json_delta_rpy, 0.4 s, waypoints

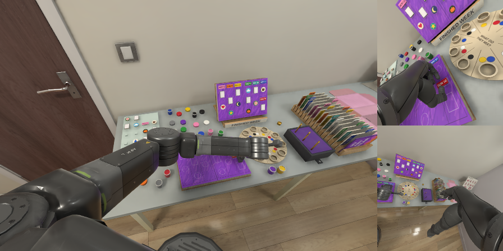R 366 -320 583, 0 0 -100, 100 0 0, 96, tips 15 -12 123, 21 106 124, 4 106 125, -13 107 122, -28 104 102. L 514 -40 29, -4 -2 -100, -85 -53 4, 10, tips 18 -29 107, 18 -64 108, 6 -43 73, -10 -41 64, -22 -40 58. Base. Head 20 46. Camera 75 25 643, 64 24 -72, 35 -94 -1

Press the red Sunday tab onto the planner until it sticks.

{"right": {"position": {"x": -0.1, "y": 0.1, "z": 0.1}}, "left": {"position": {"x": -15.2, "y": -8.8, "z": -3.1}, "rotation": {"roll": -1.6, "pitch": 2.5, "yaw": -0.1}, "thumb": {"thumb_x": 0.0, "thumb_y": -0.2, "thumb_z": 0.6}, "index": {"index_x": 0.2, "index_y": 0.9, "index_z": -0.1}, "middle": {"middle_x": 0.0, "middle_y": -0.1, "middle_z": 0.6}, "ring": {"ring_x": 0.0, "ring_y": 0.0, "ring_z": 1.3}, "little": {"little_x": 1.0, "little_y": 1.0, "little_z": 1.1}}, "base": {"forward": 0.1, "left": -0.1, "turn_left": 0.0}}
